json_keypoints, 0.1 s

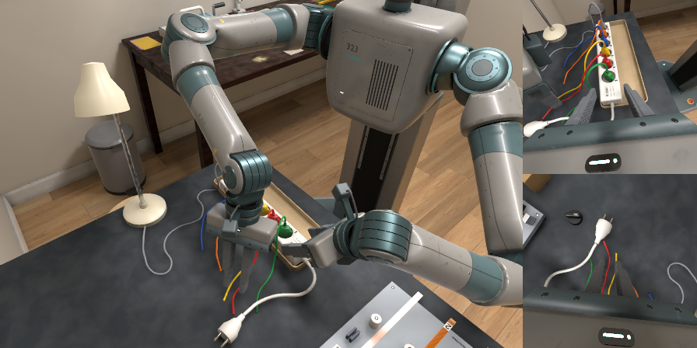R 686 67 41, 25 9 -96, 34 -94 0, 24. L 532 115 75, -13 -66 -74, -98 20 0, 66. Camera 954 383 708, -55 -51 -66, -68 73 0
{"right": {"points": [656.1, 56.5, 157.1, 678.7, 88.1, 41.4, 693.7, 46.2, 41.5]}, "left": {"points": [547.5, 193.8, 164.3, 489.9, 123.2, 75.1, 574.0, 106.4, 75.4]}}

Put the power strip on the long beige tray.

{"right": {"points": [640.3, 68.9, 157.6, 658.3, 98.2, 40.5, 671.4, 55.8, 40.3]}, "left": {"points": [529.9, 252.0, 202.1, 472.1, 181.5, 113.1, 556.2, 164.5, 113.3]}}
